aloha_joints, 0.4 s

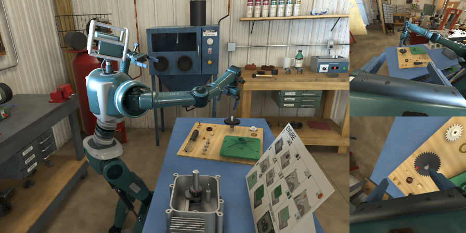R joints 87 33 -66 49 -92 98 8, 618 -279 171, 5 28 -96, 14 -95 -27, 110. L joints 48 40 6 132 -81 83 -2, 366 146 390, 41 -88 -24, -91 -39 -12, 110. Torso joints 388. Base. Camera -467 -1309 682, 53 77 -37, 82 -58 -4
[0.839, 0.690, 0.102, 2.296, -1.410, 1.441, -0.041, 1.00, 1.522, 0.580, -1.154, 0.855, -1.600, 1.713, 0.143, 1.00, 0.388, 0.000, 0.000, 0.000]

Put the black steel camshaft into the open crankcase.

[0.832, 0.690, 0.106, 2.299, -1.410, 1.440, -0.043, 1.00, 1.608, 0.516, -1.364, 0.722, -1.632, 1.709, 0.094, 1.00, 0.390, 0.000, 0.000, 0.000]
